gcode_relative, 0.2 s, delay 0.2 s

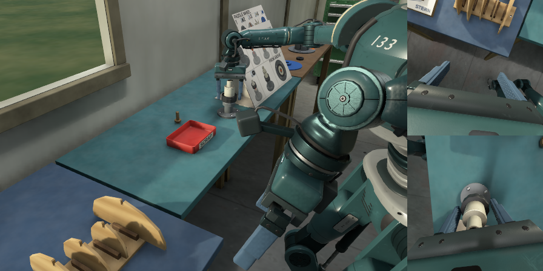R 416 -428 75, 0 7 -100, 100 1 0, 68. L 333 353 221, 41 2 -91, -24 -96 -13, 110. Base. Camera 363 655 538, 12 -85 -51, -99 -14 -1

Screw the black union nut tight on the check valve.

T1 G91 G1 X0.0 Y0.2 Z0.0 A-0.1 B-0.2 C22.5 S67.8
